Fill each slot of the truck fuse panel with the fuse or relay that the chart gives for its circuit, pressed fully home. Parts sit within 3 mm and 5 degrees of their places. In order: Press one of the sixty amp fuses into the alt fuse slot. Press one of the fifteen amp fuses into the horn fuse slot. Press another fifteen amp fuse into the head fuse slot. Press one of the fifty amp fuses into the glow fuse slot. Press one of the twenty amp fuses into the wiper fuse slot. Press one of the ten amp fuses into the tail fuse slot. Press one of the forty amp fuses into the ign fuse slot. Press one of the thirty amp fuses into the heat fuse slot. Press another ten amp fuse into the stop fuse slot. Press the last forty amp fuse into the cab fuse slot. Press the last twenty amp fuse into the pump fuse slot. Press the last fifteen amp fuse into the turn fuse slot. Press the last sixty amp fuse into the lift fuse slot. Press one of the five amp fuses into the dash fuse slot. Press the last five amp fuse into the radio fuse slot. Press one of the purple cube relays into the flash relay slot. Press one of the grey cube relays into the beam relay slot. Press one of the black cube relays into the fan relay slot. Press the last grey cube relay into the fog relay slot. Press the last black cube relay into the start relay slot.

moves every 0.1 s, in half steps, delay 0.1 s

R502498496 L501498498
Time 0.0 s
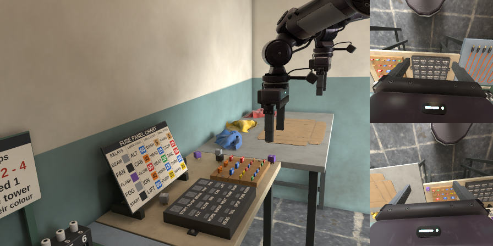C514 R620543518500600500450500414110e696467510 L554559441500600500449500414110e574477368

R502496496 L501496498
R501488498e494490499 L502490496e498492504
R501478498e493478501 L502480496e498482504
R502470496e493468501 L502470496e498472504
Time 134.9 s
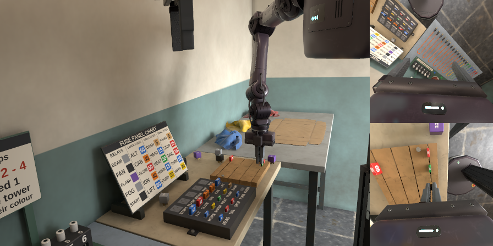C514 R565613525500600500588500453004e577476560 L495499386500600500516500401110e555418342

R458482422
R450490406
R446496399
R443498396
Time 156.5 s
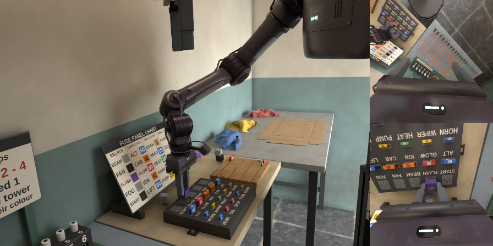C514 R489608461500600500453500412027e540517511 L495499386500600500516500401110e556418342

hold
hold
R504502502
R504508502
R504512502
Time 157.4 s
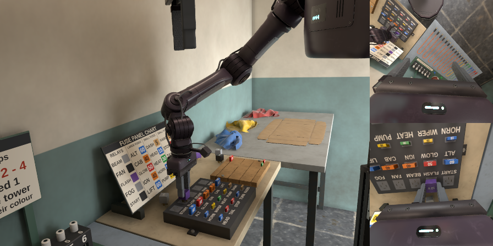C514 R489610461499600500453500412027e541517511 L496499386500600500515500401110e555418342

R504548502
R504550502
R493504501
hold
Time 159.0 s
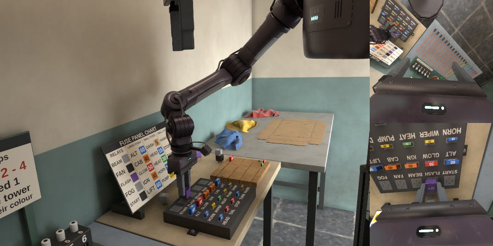C514 R490609462500600500453500412027e541517512 L495499386500600500516500401110e556418342

hold
hold
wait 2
R499498497
R495500496
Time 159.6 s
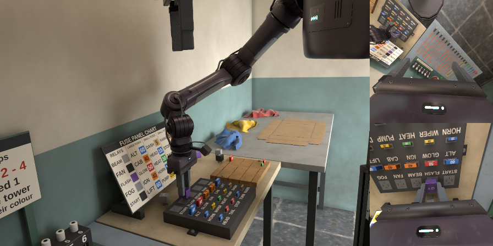C514 R489609462500600500453500412027e541517512 L495499386500600500516500401110e556418342

R497502497 L503500499
R503506499
R504510500
R504516500
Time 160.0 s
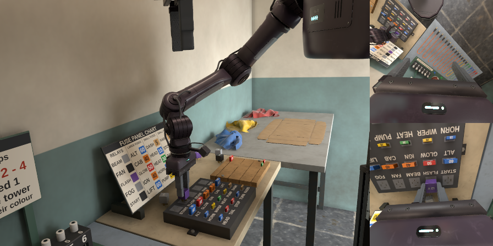C514 R488610461500600500453500412027e541517511 L495499386500600500516500401110e556418342

R506522501
R508530501
R508534501
R504538502
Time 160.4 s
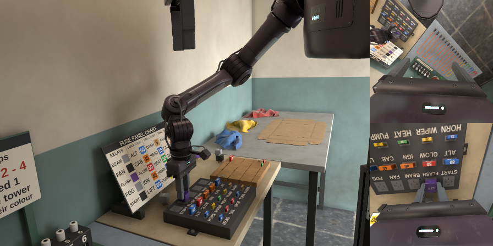C514 R488612461499600500453500412027e541518510 L495499386500600500516500401110e555418342

hold
R504528502
R504514502
R504500502
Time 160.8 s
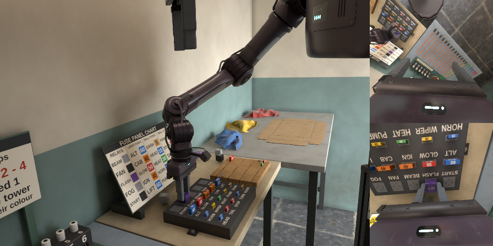C514 R488613461499600500453500412027e541518509 L496499386500600500516500401110e555418342

R504498502
hold
hold
hold
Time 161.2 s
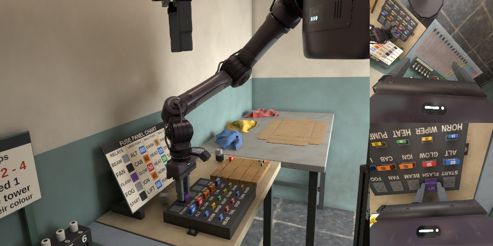C514 R488613461500600500453500412027e541518510 L494500386500600500516500401110e555418342

hold
hold
hold
R504498502
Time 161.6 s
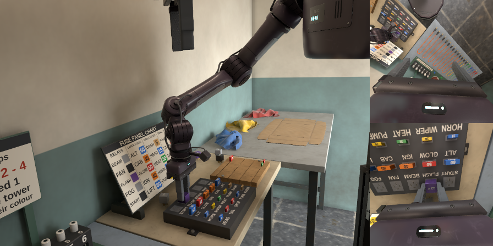C514 R488613461500600500453500412027e541518510 L495499386500600500516500401110e556418342

hold
hold
R504498502500500500512
hold
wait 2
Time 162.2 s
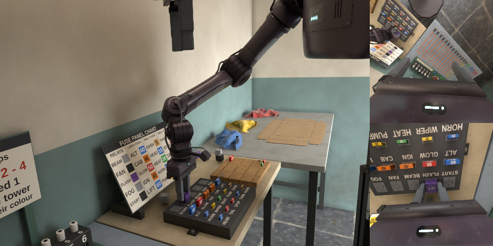C514 R489613461500600500453500412038e541518510 L495499386500600500516500401110e556418342

hold
hold
R497482501500498500503
R490456509500494500500
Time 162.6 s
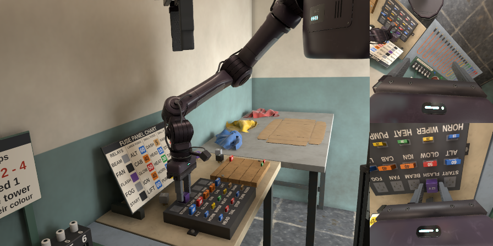C514 R489613462500600500453500412042e541518510 L495499386500600500516500401110e556418342

R478448519500488500500
R465466530500478500500
R455492537500474500500
R453516536500474500500
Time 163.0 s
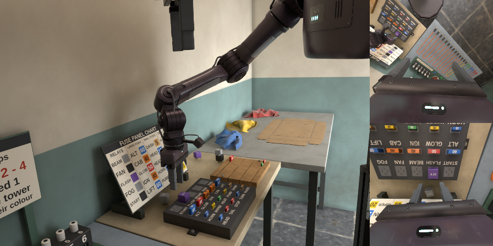C514 R482605466500600500464500407042e539515512 L495499386500600500516500401110e556418342

R458532530500476500500
R468536523500480500500
R478530519502486501500
R488520512501492503500
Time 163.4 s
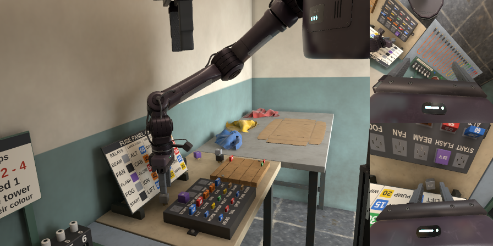C514 R473612473501600500480500402042e533512507 L494500386500600500516500401110e556418342

R495510506499496502500
hold
hold
hold
hold
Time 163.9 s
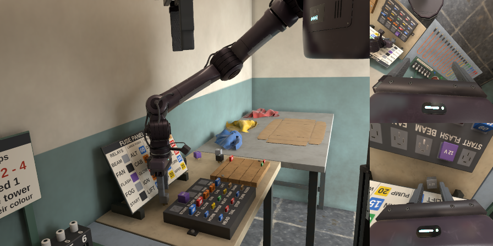C514 R471614474500600500483500401042e532511505 L495499386500600500516500401110e556418342

hold
hold
R503498497
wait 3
R504508500
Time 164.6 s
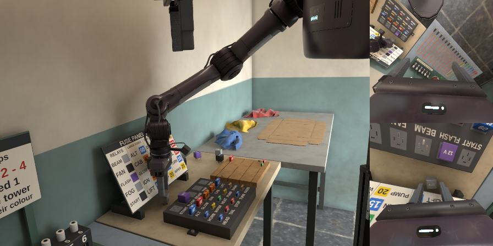C514 R471614474500600500483500401042e532512505 L495499386500600500516500401110e556418342

R504520500
R504520500
R503512499
R502506501
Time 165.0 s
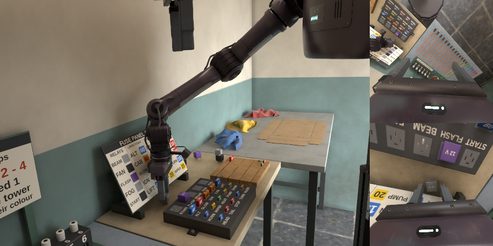C514 R472618474500600500483500401042e532512502 L495499386500600500516500401110e556418342

hold
hold
R504496500502500501460
R504496500502500501460
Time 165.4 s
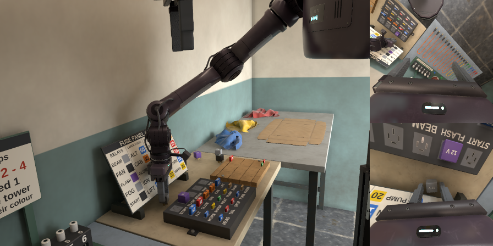C514 R471619474500600500483500401042e532512501 L495499386500600500516500401110e556418342

R504498500500500500460
R504498500
hold
R503496499500500500467
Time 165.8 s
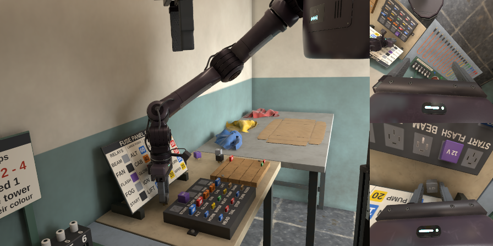C514 R472619474500600500483500401033e532512501 L495499386500600500516500401110e556418342

hold
hold
R504492500
R504466500e495488515
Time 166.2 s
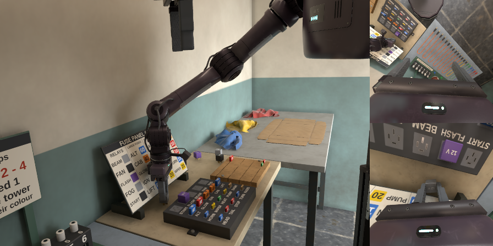C514 R471619474500600500483500401027e532512501 L495499386500600500516500401110e556418342

R505440498e497482531
R512432492500504500500
R524440485500510500500
R544454476500518500500
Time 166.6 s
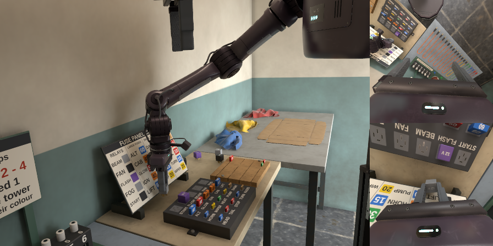C514 R472608473500600500482500402027e533510509 L495499386500600500516500401110e556418342

R563468471500524500500
R571484483500526500500
R570496500498526499500
R558504513498522499500
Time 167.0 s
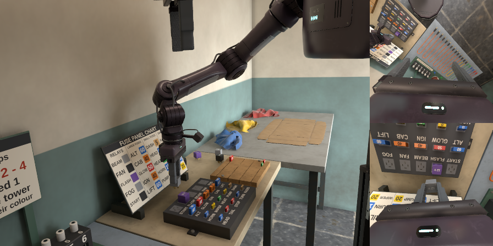C514 R484601468499600500466500406027e539513516 L495499386500600500516500401110e556418342

R543508517500516500500
R526514516501510498500
R516520509500506500500
R507520503500504500500
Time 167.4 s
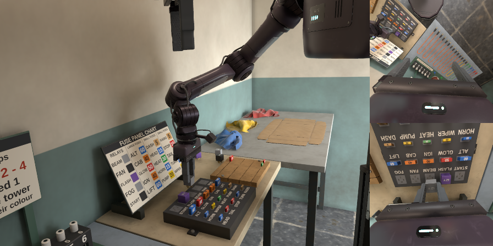C514 R494603472500600500454500411027e546515522 L495499386500600500516500401110e555418342

R504518500
R503514499
R503510499
hold
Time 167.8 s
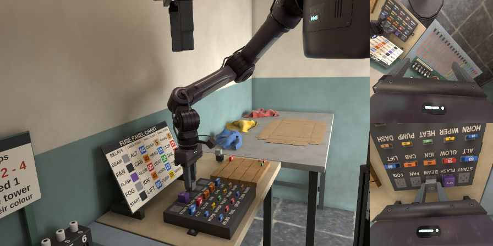C514 R494608472500600500452500412027e547516522 L495500386500600500516500401110e555418342

hold
hold
R503504499
R504508500
R504512500
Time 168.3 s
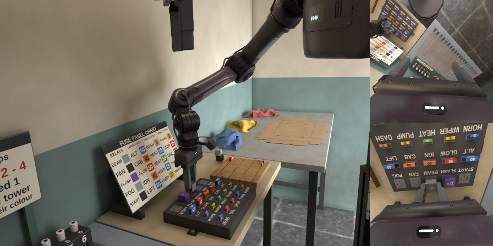C514 R495609472500600500452500412027e547516522 L495499386500600500516500401110e556418342

R503516499
R504526500
R507538499
R506546501
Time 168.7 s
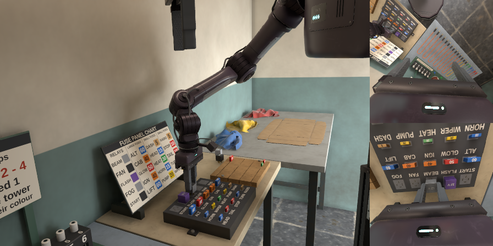C514 R495610472500600500452500412027e547516521 L496499386500600500515500401110e555417342

R504552500
R504554500
R495502502
hold
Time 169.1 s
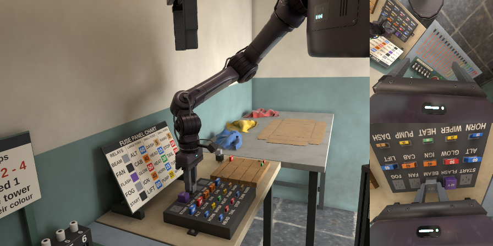C514 R495611472499600501453500412027e546517520 L496499385500600500516500401110e555418342

R496500500500500500500
hold
hold
R515496500
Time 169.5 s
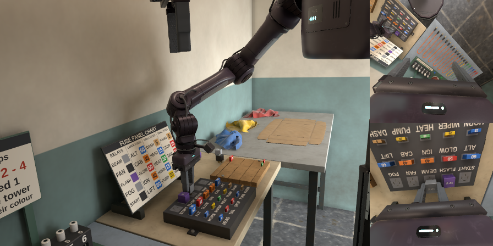C514 R493611472500600500453500412027e546517520 L494500386500600500516500401110e555418342

R515496500
R508494501
R503490499
hold
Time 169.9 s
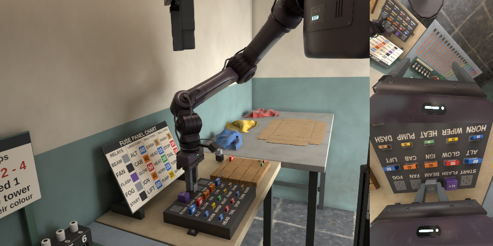C514 R496610473500600500453500412027e548517522 L495499386500600500516500401110e556418342

R503494499
hold
hold
hold
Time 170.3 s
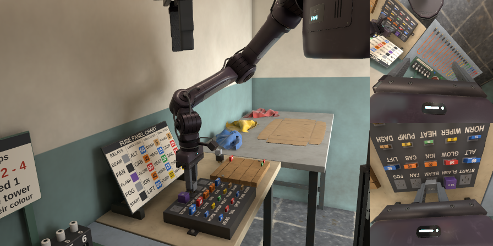C514 R495609472500600500453500412027e548517522 L495499386500600500516500401110e556418342

hold
hold
hold
R499500497497500501500
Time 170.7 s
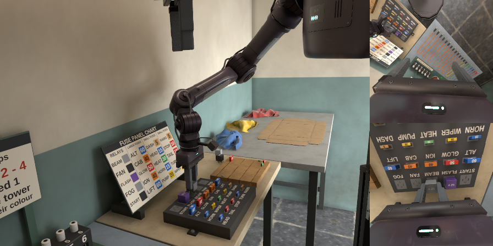C514 R495609473500600500453500412027e548517522 L495499386500600500516500401110e556418342

R497502497
R498504499
R500506500
R503512499
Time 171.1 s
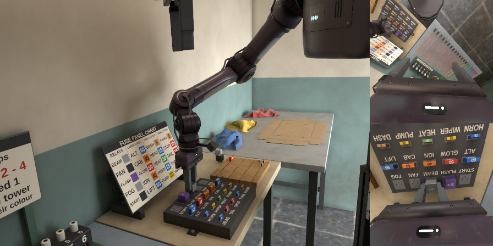C514 R495610472499600499453499412027e548517522 L495499386500600500516500401110e555418342

R503516497
R506522501
R509530500
R506534501
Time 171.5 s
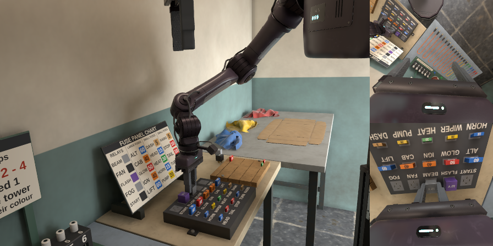C514 R495612472499600499453499412027e548517521 L495499386500600500516500401110e555417342

R504536500
hold
R504528500
R504514500
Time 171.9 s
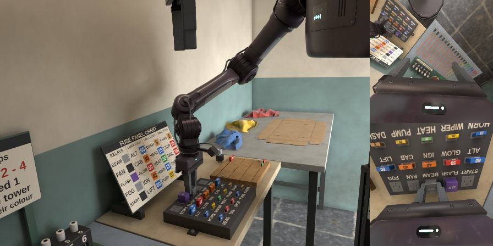C514 R495614472499600500453500412027e547518519 L496499385500600500516500401110e555418342

R504502502
R504498500
hold
R503498499
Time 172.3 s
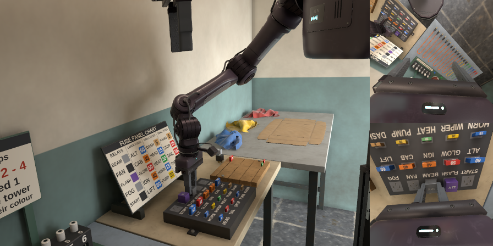C514 R495614472499600500453500412027e548518520 L494500386500600500516500401110e555418342

hold
R503498499498500499512
hold
hold
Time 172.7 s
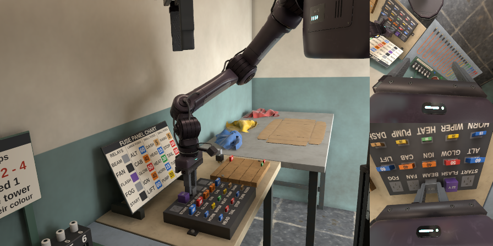C514 R495614472500600500453500412027e548518520 L495499386500600500516500401110e556418342

hold
R504496502
R502478501
R504460502
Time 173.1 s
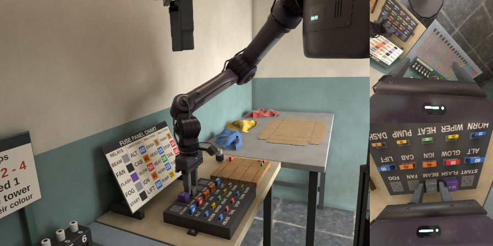C514 R495613472500600499453499412039e548518520 L495499386500600500516500401110e556418342

R507460514502498501500
R515474531501494503500
R521486560502488505500e519472550
R526494588504482506500
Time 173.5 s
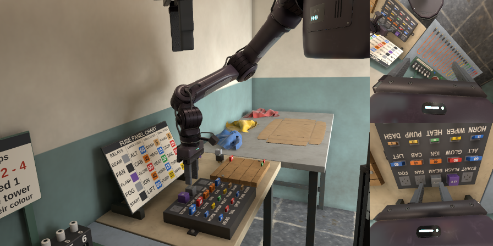C514 R496606477498600500456499410039e550515526 L495499386500600500516500401110e556418342

R526500608504478506500
R524502618501476507500
R513500622500474509500 L503500499
R505498622502474510500
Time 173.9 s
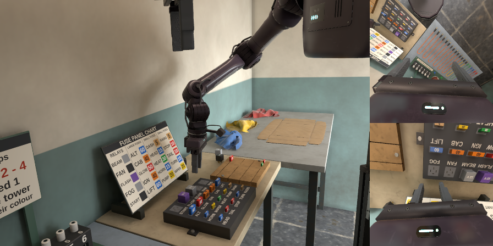C514 R501606502493600501472499404039e558505542 L495499386500600500516500401110e555417342

R495498620503476508500
R488500620503476508500
R478502617502476510500
R472508612500476509500
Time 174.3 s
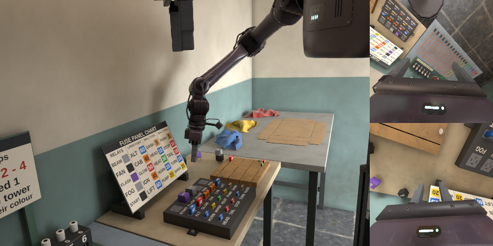C514 R498606529486599501491499400039e564494551 L495499386500600500516500401110e555417342

R469516598501478507500
R468520582501482507500
R472522564499486506500
R476522549500488504500
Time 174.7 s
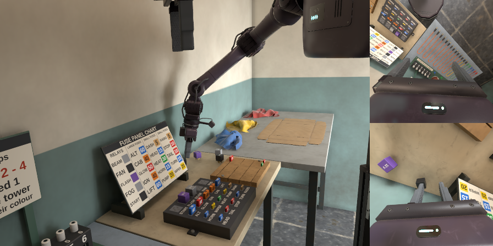C514 R491610550481598498506499400039e563494551 L495499386500600500516500401110e555418342

R484516530501492503500
R493510516501496503500
R499504506
hold
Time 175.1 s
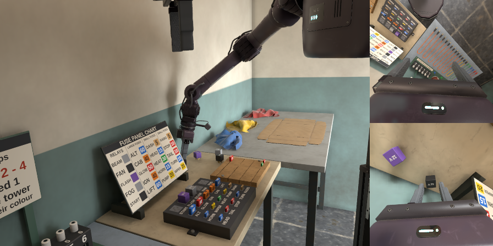C514 R487614556479598496512499401039e560498547 L494500386500600500516500401110e555418342

hold
hold
R501508498502500501500
R498520499
R501520498
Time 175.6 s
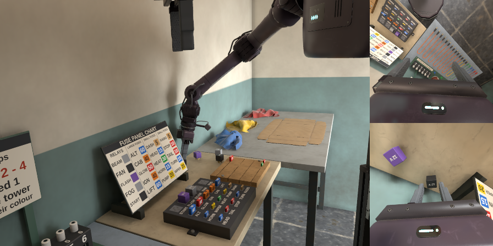C514 R487615557479598497511500401039e559499546 L495499386500600500516500401110e555417342

R503512499503500499461
R503506497
R503500497500500500500
hold
